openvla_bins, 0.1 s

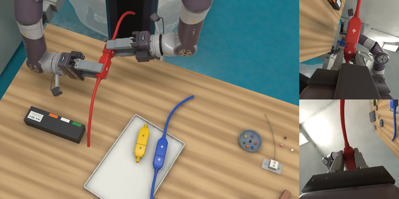R -145 -85 1089, 93 17 -32, 24 36 90, 33. L -112 -156 1109, -97 4 23, -23 -36 -90, 33. Camera 1163, 5 -44 -90

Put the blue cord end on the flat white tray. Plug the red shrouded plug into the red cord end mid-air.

128 126 129 128 128 128 2 128 128 128 128 128 128 0
